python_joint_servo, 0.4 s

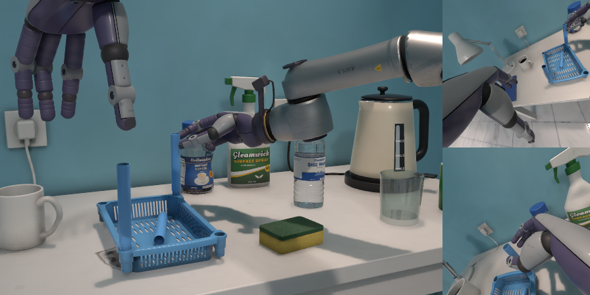R joints -7 78 28 59 8 -6, 865 -24 153, 48 81 -34, 87 -50 4, 31, tips 17 28 137, 25 76 138, 5 75 138, -11 31 88. L joints -3 15 110 -56 27 49, 553 309 261, 0 0 -100, -99 -12 0, 106, tips 17 12 136, 28 -115 137, 6 -116 138, -18 -116 134. Camera 105 503 310, 76 -62 -18, -63 -77 -1
right.servo_j([-0.129, 1.361, 0.496, 1.032, 0.141, -0.104])
right.gripper.move(0.031)
right.move_thumb(0.017, 0.028, 0.137)
right.move_index(0.025, 0.076, 0.138)
right.move_middle(0.005, 0.075, 0.138)
right.move_ring(-0.011, 0.031, 0.088)
left.servo_j([-0.058, 0.265, 1.927, -0.976, 0.472, 0.847])
left.gripper.move(0.106)
left.move_thumb(0.017, 0.012, 0.136)
left.move_index(0.028, -0.115, 0.137)
left.move_middle(0.006, -0.116, 0.138)
left.move_ring(-0.018, -0.116, 0.134)

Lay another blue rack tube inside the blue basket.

right.servo_j([-0.161, 1.420, 0.420, 0.792, 0.122, 0.148])
right.move_thumb(0.016, 0.029, 0.137)
right.move_index(0.024, 0.076, 0.138)
right.move_middle(0.005, 0.076, 0.138)
left.servo_j([-0.058, 0.265, 1.926, -0.975, 0.471, 0.845])
